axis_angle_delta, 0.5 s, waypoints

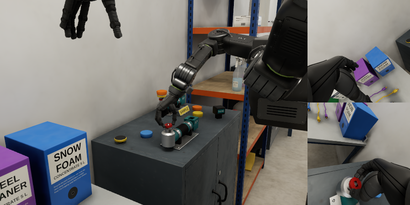R 440 -43 1011, -15 -5 -99, 83 55 -15, 26, tips 13 20 104, 20 58 106, 5 59 105, -9 35 47, -18 35 42. L 376 422 1362, 0 0 -100, -100 0 0, 81, tips 13 10 103, 18 -89 104, 3 -90 105, -11 -90 102, -24 -88 86. Base. Camera 34 833 1369, 45 -85 -27, -88 -47 -1

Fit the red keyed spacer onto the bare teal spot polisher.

right position: -0.1 0.0 -0.7; rotation: 0.50 -0.87 0.00 8.6; gripper: 1.1; thumb: 0.1 1.1 -0.2; index: -0.1 -0.7 -0.1; middle: 0.0 -0.5 -0.1; ring: 0.0 0.0 0.0; little: 0.0 0.0 0.0
left position: 0.0 0.0 0.0; rotation: 0.49 -0.87 0.03 0.1
base: 0.0 0.0 0.0
